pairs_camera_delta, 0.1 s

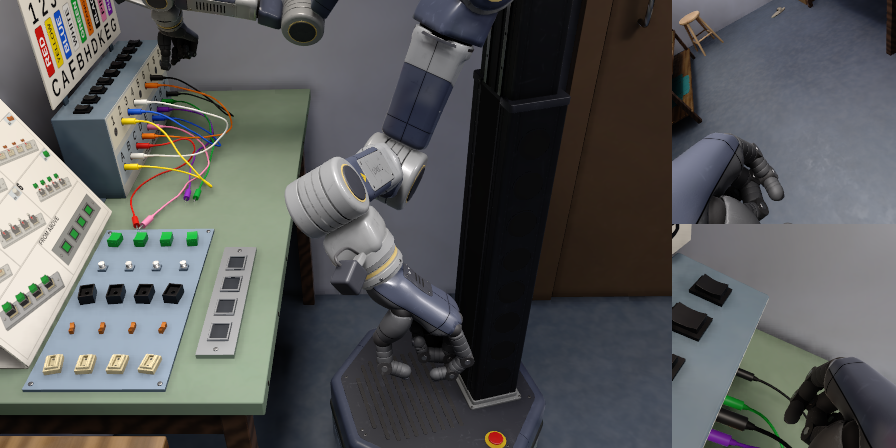R -389 -366 1536, -16 84 51, 17 -49 86, 10, tips 16 29 106, 18 65 107, 6 44 70, -10 40 62, -22 40 56. L 94 176 734, -5 92 39, -100 -6 3, 10, tips 18 -29 106, 18 -65 107, 6 -43 74, -10 -40 66, -22 -39 59. Base. Camera 1531, -4 -81 -58

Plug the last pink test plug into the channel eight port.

R: position x=+11 y=+22 z=-37 rotation rx=+1.9 ry=-7.8 rz=-5.5 thumb thumb_x=+1 thumb_y=+0 thumb_z=+0 index index_x=+0 index_y=-1 index_z=+0 middle middle_x=+0 middle_y=+0 middle_z=+3 ring ring_x=+0 ring_y=-1 ring_z=+3 little little_x=+1 little_y=-1 little_z=+3 | L: position x=+0 y=+0 z=+0 rotation rx=+0.1 ry=+0.0 rz=+0.0 grip=+1 thumb thumb_x=+0 thumb_y=+0 thumb_z=+0 index index_x=+0 index_y=+0 index_z=+0 middle middle_x=+0 middle_y=+0 middle_z=+0 ring ring_x=+0 ring_y=+0 ring_z=+0 little little_x=+0 little_y=+0 little_z=-1 | base forward=+0 left=+0 turn_left=+0.0
